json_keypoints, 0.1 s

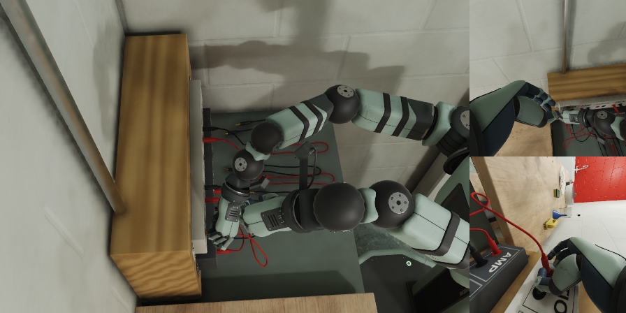R 672 -39 274, 57 2 -82, -4 100 0, 11, tips 14 23 91, 14 56 91, 5 37 60, -8 34 53. L 585 27 587, 4 -61 -79, -92 -33 20, 9, tips 13 -29 105, 18 -50 105, 3 -50 105, -10 -51 102. Base. Camera 639 380 1363, -2 -50 -87, -100 6 -1
{"right": {"points": [603.8, -41.7, 372.6, 672.6, -54.6, 273.9, 671.5, -23.3, 274.0], "thumb": [14.3, 22.7, 90.6], "index": [14.4, 56.0, 91.4], "middle": [5.5, 37.0, 59.8], "ring": [-8.1, 34.1, 53.4]}, "left": {"points": [580.1, 99.6, 682.3, 572.3, 21.8, 590.1, 598.5, 31.3, 584.3], "thumb": [12.8, -28.8, 104.5], "index": [17.7, -50.0, 105.1], "middle": [3.5, -49.8, 105.2], "ring": [-10.5, -50.6, 102.3]}, "base": [0.0, 0.0, 0.000]}

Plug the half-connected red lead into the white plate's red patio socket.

{"right": {"points": [599.3, -42.0, 372.9, 668.0, -54.5, 274.1, 666.9, -24.0, 274.2], "thumb": [14.0, 23.3, 90.6], "index": [14.7, 56.4, 91.3], "middle": [5.5, 36.2, 62.3], "ring": [-8.1, 33.8, 55.1]}, "left": {"points": [580.2, 99.9, 682.1, 572.2, 22.0, 590.0, 598.8, 31.6, 584.1], "thumb": [12.8, -28.4, 104.6], "index": [17.6, -50.6, 105.5], "middle": [3.5, -50.0, 105.3], "ring": [-10.5, -51.2, 102.3]}}
